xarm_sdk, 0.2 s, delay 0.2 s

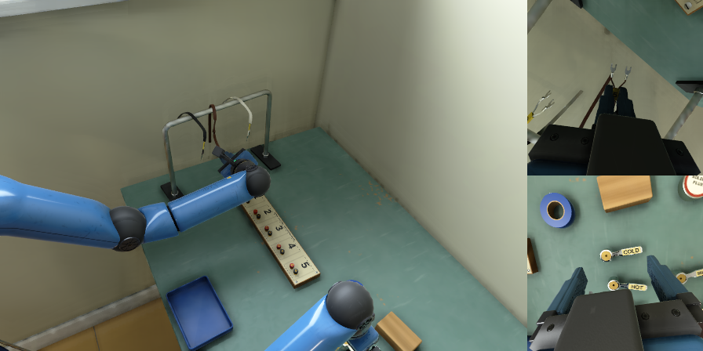R 597 -288 94, 29 -4 -96, -10 -100 1, 94. L 698 293 127, 24 87 -42, -90 3 -43, 9. Camera 210 -399 888, 49 52 -70, 76 -64 5
right.set_servo_cartesian([596.6, -288.1, 93.5, 179.4, -17.2, -5.5])
right.set_gripper_position(850)
left.set_servo_cartesian([698.5, 292.9, 126.5, -134.2, 52.6, -53.0])
left.set_gripper_position(81)

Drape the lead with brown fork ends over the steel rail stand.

left.set_servo_cartesian([698.6, 292.9, 126.5, -134.3, 52.6, -53.0])
left.set_gripper_position(416)
